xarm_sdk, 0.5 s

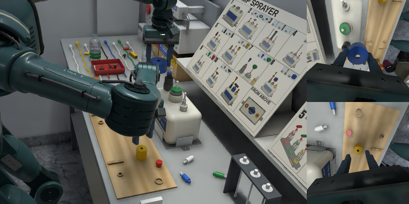R 416 -159 82, 0 0 -100, -93 -38 0, 44. L 528 31 231, 0 1 -100, -98 18 1, 57. Base. Camera 119 -933 689, 33 80 -50, 94 -35 7
right.set_servo_cartesian([416.4, -159.0, 81.5, 179.8, -0.2, -67.7])
right.set_gripper_position(340)
left.set_servo_cartesian([527.9, 31.2, 231.4, 179.7, 0.8, -100.5])
left.set_gripper_position(441)
base.move(0.0, 0.0, 0.0)

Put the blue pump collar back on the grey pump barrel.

right.set_servo_cartesian([416.5, -159.0, 81.8, 179.9, -0.2, -67.7])
left.set_servo_cartesian([566.5, -6.1, 227.7, 180.3, 0.8, -72.9])
left.set_gripper_position(376)
